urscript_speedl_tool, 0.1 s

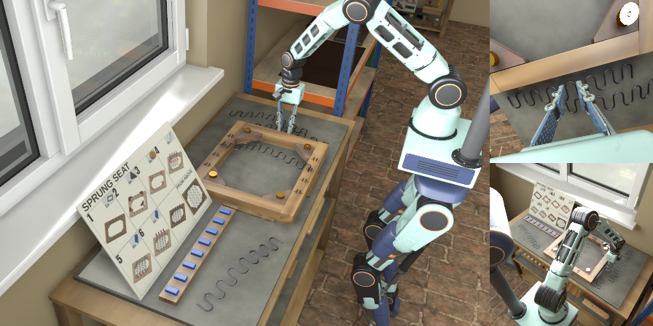R 205 1015 1577, 0 100 0, -92 0 39, 25. Base. Camera 1070, 3 60 80, 100 -5 0

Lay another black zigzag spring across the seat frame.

speedl(in_tool([0.000, 0.000, -0.080, 0.00, 0.00, 0.00]), a=5)
rq_move(222)
set_base([0.000, 0.000, 0.00])
